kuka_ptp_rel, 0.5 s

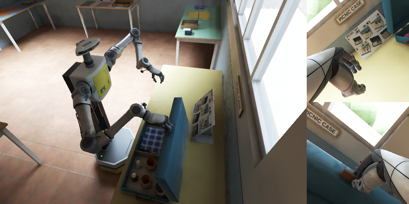R joints 46 63 -30 116 34 -71 53, 729 -329 431, 42 0 -91, 91 0 42, 6, tips 17 39 134, 25 61 135, 7 61 136, -11 63 131. L joints 65 94 -97 144 11 -53 97, 510 311 259, 16 -1 -99, -98 7 -16, 40, tips 14 -23 134, 25 -79 135, 6 -79 135, -12 -79 131. Torso joints 832. Base. Camera 856 -967 1326, -22 67 -71, 96 26 -5

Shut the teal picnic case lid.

R: PTP_REL {A1 -27.30, A2 1.65, A3 8.56, A4 19.70, A5 -24.68, A6 6.05, A7 10.01}
R: GRIP(0.0)
R: SET_thumb({thumb_x 0.9, thumb_y 0.1, thumb_z 0.2})
L: PTP_REL {A1 0.12, A2 -0.05, A3 0.02, A4 -0.09, A5 0.22, A6 0.04, A7 -0.10}
L: GRIP(39.7)
